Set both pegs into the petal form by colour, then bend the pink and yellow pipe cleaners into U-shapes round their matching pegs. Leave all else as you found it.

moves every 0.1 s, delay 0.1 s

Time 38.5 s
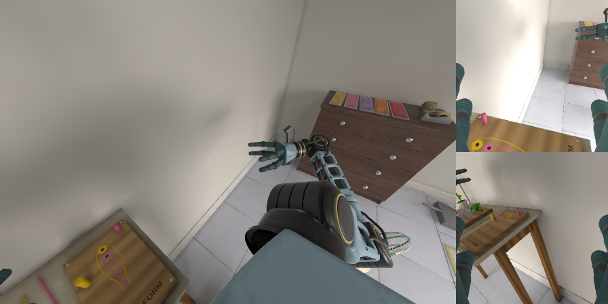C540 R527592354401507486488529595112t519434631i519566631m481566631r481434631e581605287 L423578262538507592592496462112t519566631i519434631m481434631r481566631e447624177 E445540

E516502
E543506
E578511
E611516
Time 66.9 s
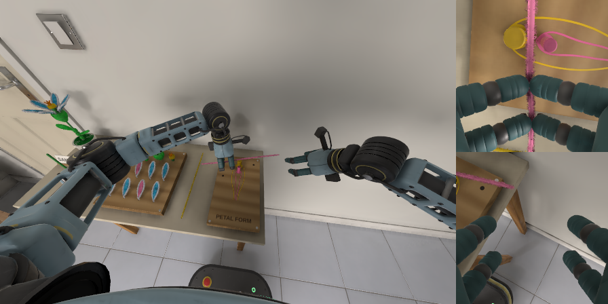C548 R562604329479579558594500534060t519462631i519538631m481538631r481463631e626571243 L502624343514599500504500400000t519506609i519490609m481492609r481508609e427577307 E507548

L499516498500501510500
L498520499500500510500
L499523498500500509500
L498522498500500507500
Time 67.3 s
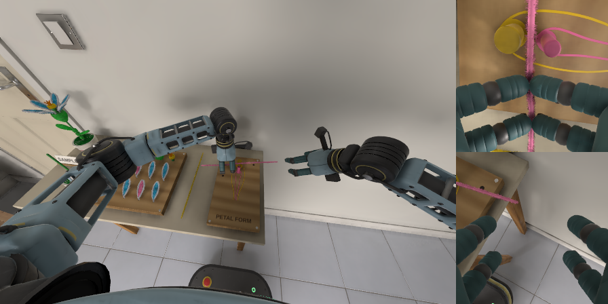C548 R562604329479579558594500534060t519462631i519538631m481538631r481463631e625571243 L502630343504600500503500400000t519506609i519490609m481492609r481508609e431577308 E507548

L499518499
L499512499
hold
hold
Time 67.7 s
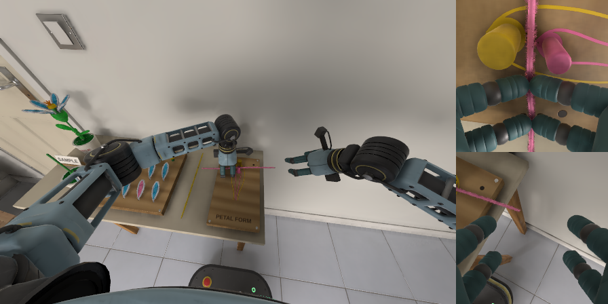C548 R561604329479579558594500534060t519462631i519538631m481538631r481463631e625571243 L501635342500600500503500400000t519506609i519490609m481492609r481508609e433579308 E507548

hold
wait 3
L499500499t500499499i500503498m500502498r500498498
Lt500508501i500495501m500494501r500506501
Lt500518502i500486502m500484502r500516502
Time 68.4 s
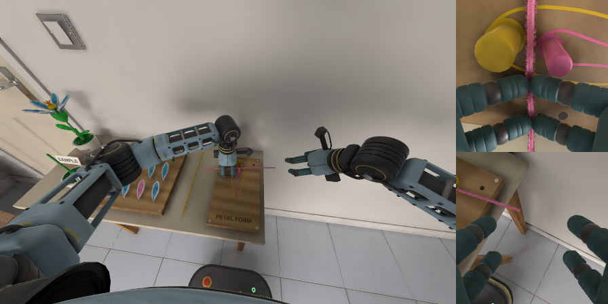C548 R562604329479579558594500534060t519462631i519538631m481538631r481463631e625571243 L501635342500600500503500400002t519507609i519490609m481491609r481509609e433579308 E507548

Li500483503m500481503r500519503
Lt500515502
Lt500510501i500491501m500491501r500509501
L499494500500499500500i500494501m500494501r500506501
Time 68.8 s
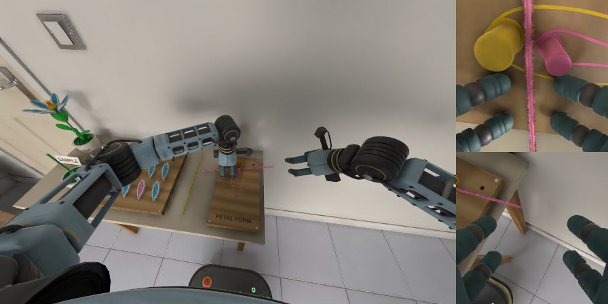C548 R562604329479579558594500534060t519462631i519538631m481538631r481463631e625571243 L501635342500600500503500400035t519526611i519475611m481474611r481525611e433579308 E507548

L500487500500497499500t500504500i500495500
L501481501501492497500i500498500m500498500r500502500
L502479502501486495500t500501500i500499500m500500499r500501500
L502479503502481493500t500501500i500500499m500500499r500500499
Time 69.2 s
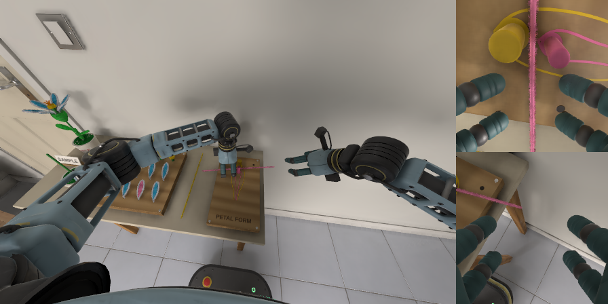C548 R561604329479579558594500534060t519462631i519538631m481538631r481463631e625571243 L502630343502600501510501400039t519527611i519473612m481473612r481527612e432577308 E507548

L502479504502479491500t500500501i500501500r500499500
L503481505502477491500t500500501i500501500r500499500
L504483505503477492500t500500501i500500501m500499500r500500501
L506488506504476493500t500500499i500499500r500501500
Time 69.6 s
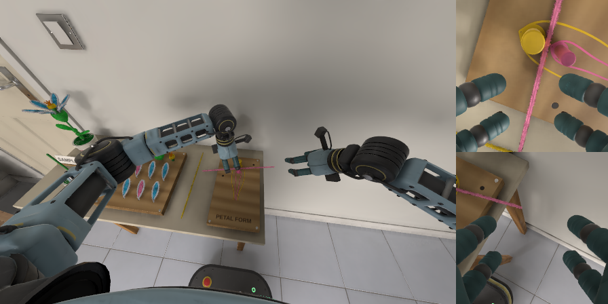C548 R562604329479579558594500534060t519462631i519538631m481538631r481463631e626571243 L503624345511599505534501406038t519527612i519473612m481473611r481527612e429577308 E507548

L509492507505476494500t500500499
L510496507505476495500
L511498507505476495500
L510498507505476495500e508507499
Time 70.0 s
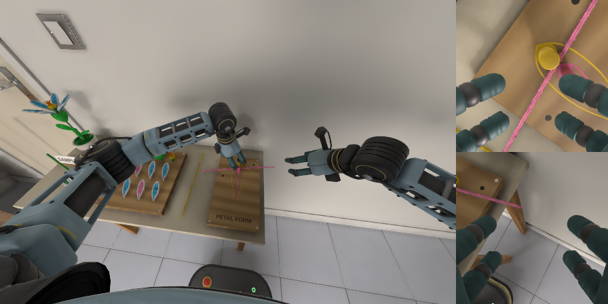C548 R562604329479579558594500534060t519462631i519538631m481538631r481463631e626571243 L506622347514598513557503418038t519527611i519473611m481473611r481527612e430577308 E507548

L510498507505476495500
L510498507505476496500
L510499507505476496500
L509499507506476496500
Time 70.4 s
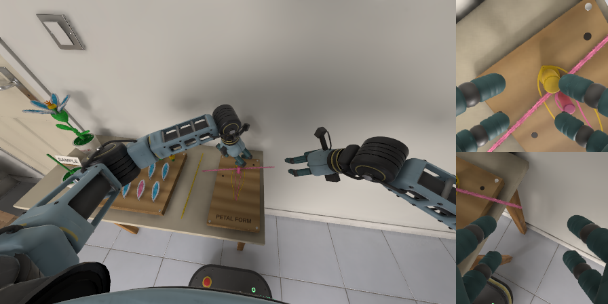C548 R562604329479579558594500534060t519462631i519538631m481538631r481463631e626571243 L510622350514597522577503436038t519527611i519473611m481473611r481527611e432579308 E507548

L509498506506476496500
L509498506506476495500
L509498505505476495500
L508501505505476496500
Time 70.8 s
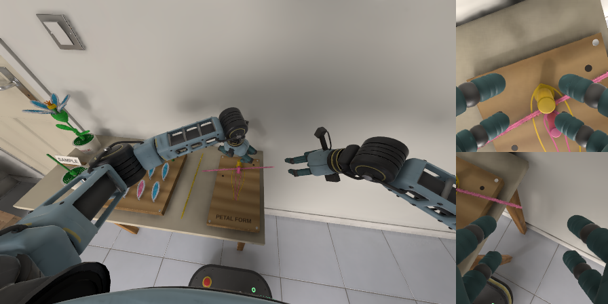C548 R562604329479579558594500534060t519462631i519538631m481538631r481463631e625571243 L513622352512594531591502459038t519527611i519473611m481473611r481527611e436580308 E507548

L506506504504477497500
L503514503503478498500
L499521501502480499500
L497524500501482499500
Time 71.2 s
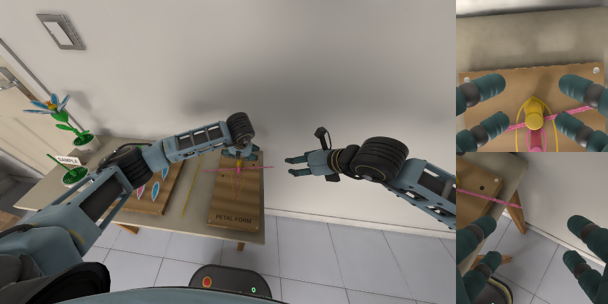C548 R561604329479579558594500534060t519462631i519538631m481538631r481463631e625571243 L514625354506593536599501483038t519527611i519473611m481473611r481527611e440582307 E507548

L497523499501486500500
L498520499501491500500
L499517499
L498511499500498500500
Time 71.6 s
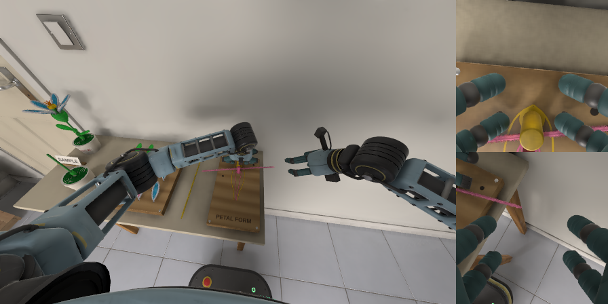C548 R561604329479579558594500534060t519462631i519538631m481538631r481463631e625571243 L514632354501593538600501496038t519527611i519473611m481473611r481527611e442585306 E507548

hold
L498503499r500501501
Lm500499501
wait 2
L498504495499501500500r500502502
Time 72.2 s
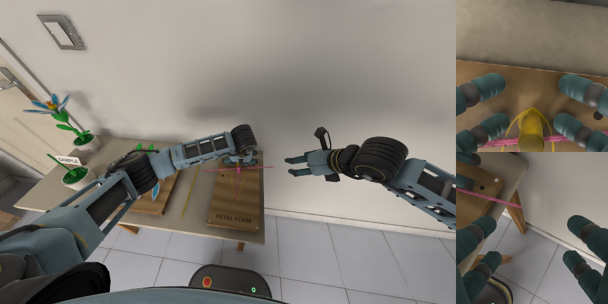C548 R561604329479579558594500534060t519462631i519538631m481538631r481463631e625571243 L514633354501593537600500497038t519527611i519473611m481474611r481526611e442585306 E507548

L498504491498502500500m500498502
L498504488497503501500
L498505487496503501500
L498505487495504501500r500503502
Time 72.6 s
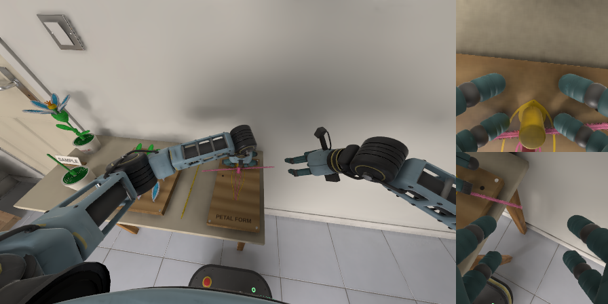C548 R562604329479579558594500534060t519462631i519538631m481538631r481463631e625571243 L514633351501594534600500495038t519527611i519473611m481474611r481526611e441586306 E507548

L498505487495504501500r500503503
L498505486494504501500m500497502
L498505487494504501500
L498505486494504500500m500497502
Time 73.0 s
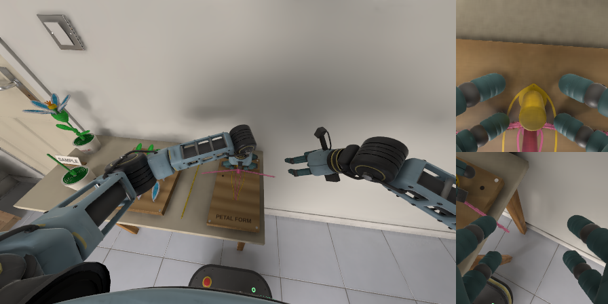C548 R562604329479579558594500534060t519462631i519538631m481538631r481463631e625571243 L514633348502596528600501491038t519527611i519473611m481473611r481526611e441586306 E507548

L498505487495504500500r500504503
L497505485495504500500
L497505484496503501500m500497503r500504503
L497505483497502501500e497508496
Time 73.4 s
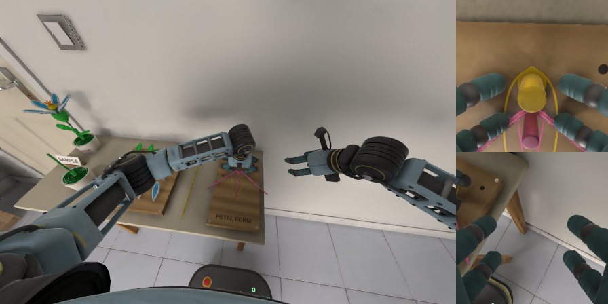C548 R562604329479579558594500534060t519462631i519538631m481538631r481463631e625571243 L513634344503597523599500487038t519527611i519473611m481473611r481527611e439586306 E507548

L497505483498501501500
hold
L497505492
hold
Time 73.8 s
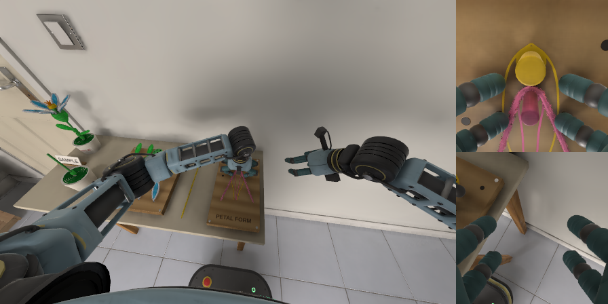C548 R562604329479579558594500534060t519462631i519538631m481538631r481463631e625571243 L513633340503598521599500486038t519527611i519473611m481473612r481527612e439588305 E507548

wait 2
L498505497t500496498i500504498m500502499r500498499
L498505496t500490498i500510498m500509498r500491498
L498506495t500490498i500510498r500490498
L498505495t500494499i500509499m500510499r500490499
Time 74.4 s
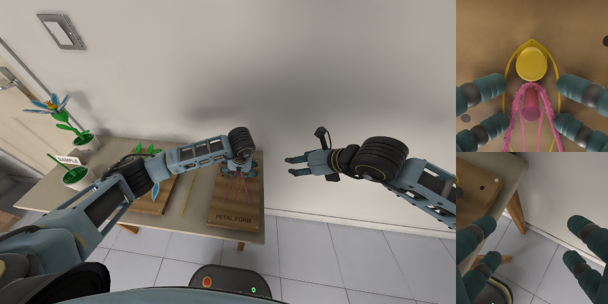C548 R561604329479579558594500534060t519462631i519538631m481538631r481463631e625571243 L512634339502598520599500486028t519521610i519478610m481477610r481523610e438588305 E507548

Lt500495500i500506499m500505500r500495500
Lt500499500i500501499m500501500r500500501
Lt500497499i500503498m500502499r500498499
Lt500497498i500504498m500503499r500497499
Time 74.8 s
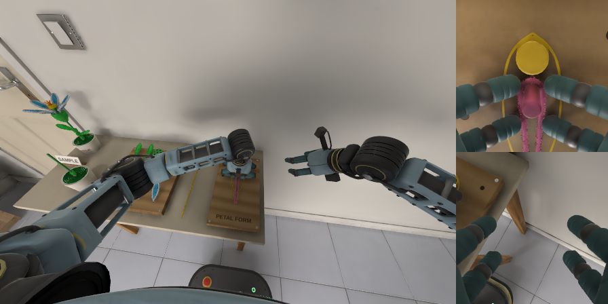C548 R562604329479579558594500534060t519462631i519538631m481538631r481463631e625571243 L512634338502598520599501486016t519516609i519484609m481484608r481516608e438588304 E507548

hold
Lt500498499
Lt500501501i500499501m500500502r500501502
Lm500499503r500501503
Lr500502504
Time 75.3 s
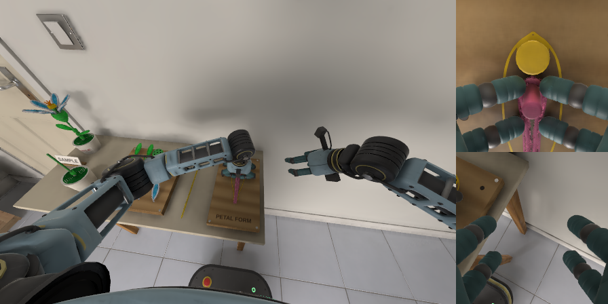C548 R562604329479579558594500534060t519462631i519538631m481538631r481463631e625571243 L512635338502598521599501486011t519514608i519487608m481487607r481513607e438589304 E507548

Lm500498504
Lt500507501i500492501m500490504r500510504
Lt500507500m500489503r500512503
Lm500487503r500513503
